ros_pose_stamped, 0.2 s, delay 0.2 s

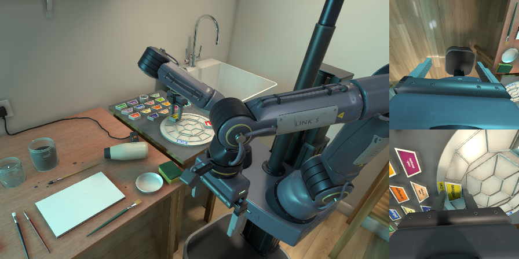R 43 -576 45, 0 0 -100, -16 99 0, 44. L 427 126 279, 0 0 -100, 0 -100 0, 110. Base. Camera 715 363 720, -55 -63 -55, -79 60 10
right_pose: {position: {x: 0.0430, y: -0.5756, z: 0.0446}, orientation: {x: -0.080, y: 0.997, z: 0.001, w: 0.001}}
right_gripper: {position: 0.0436}
left_pose: {position: {x: 0.4273, y: 0.1260, z: 0.2785}, orientation: {x: -1.000, y: 0.000, z: 0.001, w: 0.000}}
left_gripper: {position: 0.1100}
base: {forward: 0.0000, left: 0.0000, turn_left: 0.000}

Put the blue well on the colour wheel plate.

right_pose: {position: {x: 0.0599, y: -0.6085, z: 0.0633}, orientation: {x: -0.080, y: 0.997, z: 0.001, w: 0.001}}
right_gripper: {position: 0.0513}
left_pose: {position: {x: 0.4272, y: 0.1261, z: 0.2786}, orientation: {x: -1.000, y: 0.000, z: 0.000, w: 0.000}}
